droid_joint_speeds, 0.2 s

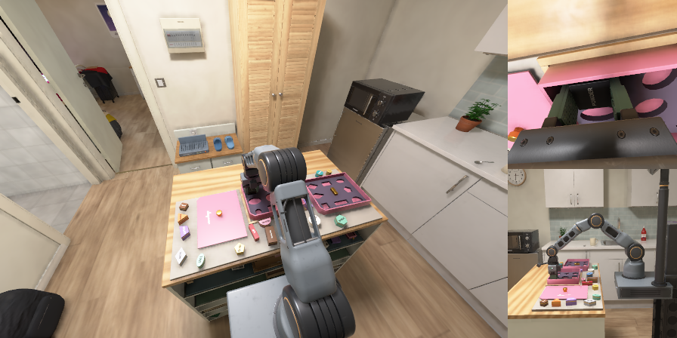R joints -2 44 86 0 50 0, 584 21 932, 0 0 -100, 4 -100 0, 43. Torso joints 546. Base. Camera 21 146 1581, 73 -18 -66, -24 -97 0

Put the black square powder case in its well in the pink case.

[0.00, 0.00, 0.00, 0.00, 0.00, 0.00, 0.38, 0.000, 0.000, 0.000, 0.00]
